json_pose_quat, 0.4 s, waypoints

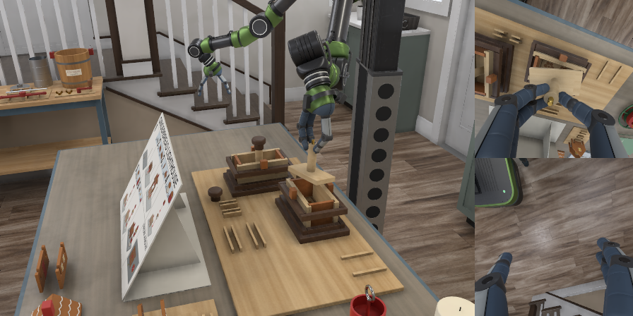R 568 -398 -15, 0 0 -100, 100 0 0, 126, tips 0 -75 146, 12 74 147, -12 74 147. L 284 796 219, 8 5 -100, -43 90 1, 10, tips 0 13 143, 12 -15 146, -12 -14 145. Base. Camera 480 1823 699, -1 -90 -44, -100 2 -4
{"right": {"position": [0.568, -0.398, -0.015], "rotation": [0.000, -0.707, -0.707, 0.001], "gripper": 0.126, "thumb": [0.000, -0.075, 0.146], "index": [0.012, 0.074, 0.147], "middle": [-0.012, 0.074, 0.147]}, "left": {"position": [0.284, 0.796, 0.219], "rotation": [0.046, -0.222, 0.974, 0.014], "gripper": 0.010, "thumb": [0.000, 0.013, 0.143], "index": [0.012, -0.015, 0.146], "middle": [-0.012, -0.014, 0.145]}, "base": [0.000, 0.000, 0.000]}

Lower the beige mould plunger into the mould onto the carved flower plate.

{"right": {"position": [0.569, -0.399, -0.015]}, "left": {"position": [0.278, 0.805, 0.196], "rotation": [0.048, -0.108, 0.993, 0.007], "gripper": 0.000, "thumb": [0.000, -0.009, 0.132], "index": [0.012, 0.008, 0.135], "middle": [-0.012, 0.007, 0.135]}}
